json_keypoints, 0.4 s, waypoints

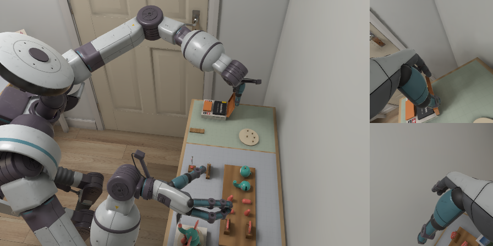R 706 -321 1108, 90 40 -20, 42 -90 8, 119, tips 21 -14 152, 30 130 154, 6 130 155. L 885 304 898, 6 0 -100, -17 -99 -1, 40, tips 21 -16 154, 22 -99 154, 9 -54 93. Base. Camera 620 -791 1874, 1 69 -73, 100 -1 0
{"right": {"points": [598.6, -369.0, 1131.3, 677.0, -258.4, 1102.1, 735.3, -384.0, 1113.4], "thumb": [21.3, -13.6, 151.9], "index": [29.9, 129.6, 153.6], "middle": [5.7, 130.3, 154.5]}, "left": {"points": [877.5, 304.1, 1017.3, 879.5, 273.9, 897.4, 889.8, 333.3, 897.7], "thumb": [21.5, -16.1, 153.6], "index": [21.7, -99.3, 154.5], "middle": [8.7, -54.4, 92.7]}, "base": [0.0, 0.0, 0.000]}

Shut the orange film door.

{"right": {"points": [598.6, -368.8, 1131.4, 676.8, -258.1, 1102.2, 735.3, -383.7, 1113.6], "thumb": [21.2, -13.5, 151.9], "index": [30.0, 129.5, 153.6]}, "left": {"points": [867.8, 306.3, 994.9, 873.1, 278.5, 875.0, 882.5, 332.9, 875.6], "thumb": [21.5, -19.3, 153.0], "index": [21.9, -94.4, 154.3], "middle": [8.7, -54.5, 93.0]}}
